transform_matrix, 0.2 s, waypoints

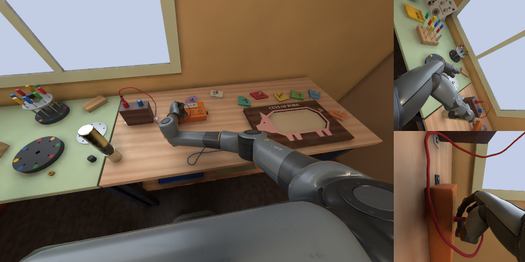R 679 -26 60, 48 -70 -53, 87 41 26, 0, tips 14 34 107, 25 54 110, 6 45 63, -14 43 56. L 322 515 358, 77 -61 -18, -50 -76 41, 96, tips 17 13 122, 29 -106 123, 6 -107 125, -18 -107 121. Base. Head -9 53. Camera 123 -11 602, 59 -9 -80, -16 -99 0
right matrix: -0.035 0.874 0.484 0.679 0.590 0.409 -0.696 -0.026 -0.807 0.261 -0.530 0.060; gripper: 0.000; thumb: 0.014 0.034 0.107; index: 0.025 0.054 0.110; middle: 0.006 0.045 0.063; ring: -0.014 0.043 0.056
left matrix: 0.388 -0.505 0.772 0.322 0.229 -0.758 -0.611 0.515 0.893 0.414 -0.178 0.358; gripper: 0.096; thumb: 0.017 0.013 0.122; index: 0.029 -0.106 0.123; middle: 0.006 -0.107 0.125; ring: -0.018 -0.107 0.121
base: 0.000 0.000 0.000
head: -0.157 0.932

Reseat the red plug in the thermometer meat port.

right matrix: -0.034 0.874 0.485 0.680 0.590 0.410 -0.696 -0.026 -0.807 0.262 -0.529 0.062; thumb: 0.019 0.049 0.099; index: 0.024 0.037 0.098; ring: -0.013 0.043 0.056
left matrix: 0.387 -0.505 0.772 0.322 0.229 -0.758 -0.611 0.515 0.893 0.413 -0.178 0.358
